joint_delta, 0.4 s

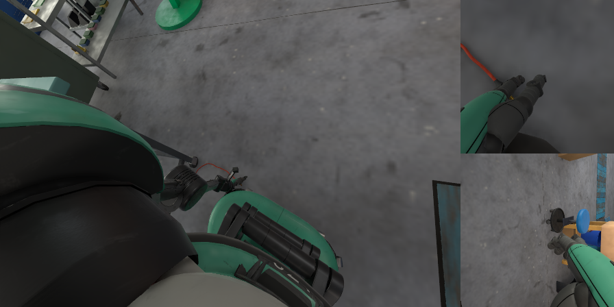R joints 133 77 -45 114 93 -115 -27, 458 -381 999, 22 -56 -80, 67 68 -30, 96, tips 15 -36 106, 21 130 107, 4 130 108, -13 131 104, -30 124 85. L joints 25 8 -6 12 95 -25 -15, 202 201 80, -10 -79 -60, -34 -54 77, 39, tips 63 -97 79, 29 -144 96, 6 -158 97, -21 -147 95, -47 -124 83. Torso joints 22. Base. Head 35 50. Camera 253 44 980, 10 37 -92, 50 -82 -28

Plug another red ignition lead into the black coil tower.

R500499500500500500500500t501499500i500500501m500500500r500500500l499502498 L500500500500499499501491t492493496i498501501m498505506r504502503l507499501 B500500500 E499500
